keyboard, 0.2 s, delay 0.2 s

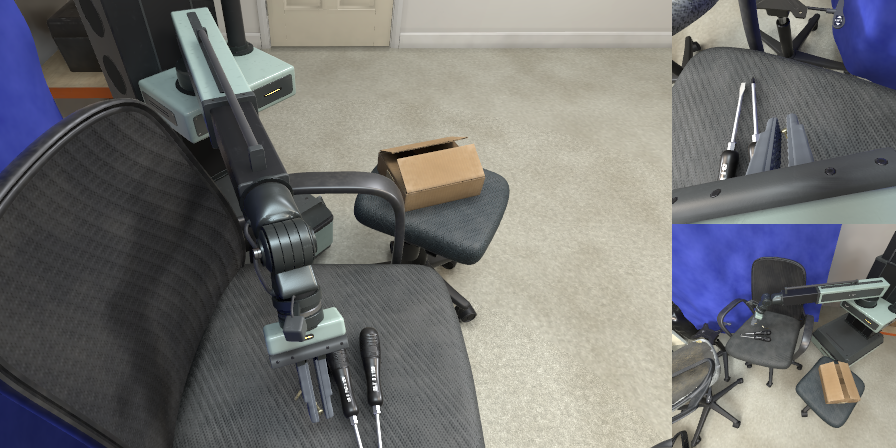R -23 658 256, 17 83 -53, -95 0 -30, 10. Camera 1251, 0 72 70, 100 0 0

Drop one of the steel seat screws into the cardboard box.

> r19 x10
